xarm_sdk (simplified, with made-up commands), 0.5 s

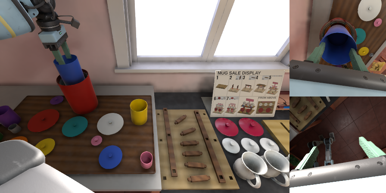R 328 -302 317, 0 0 -100, 1 -100 0, 110. L 538 547 284, 0 0 -100, -86 -50 0, 66. Base. Head 24 43. Camera 207 34 554, 66 29 -69, 41 -91 0
right.set_servo_cartesian([327.9, -301.8, 316.6, -179.9, -0.2, 0.4])
right.set_gripper_position(850)
left.set_servo_cartesian([537.5, 546.8, 283.9, -179.8, 0.2, -59.7])
left.set_gripper_position(509)
base.move(0.0, 0.0, 0.0)
head.move(24.0, 43.5)

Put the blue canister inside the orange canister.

right.set_servo_cartesian([327.7, -301.8, 316.7, -179.9, -0.2, 0.4])
left.set_servo_cartesian([537.6, 547.2, 238.0, -179.7, 0.1, -59.7])
left.set_gripper_position(532)
base.move(0.0, 0.2, 0.0)
head.move(24.0, 43.6)
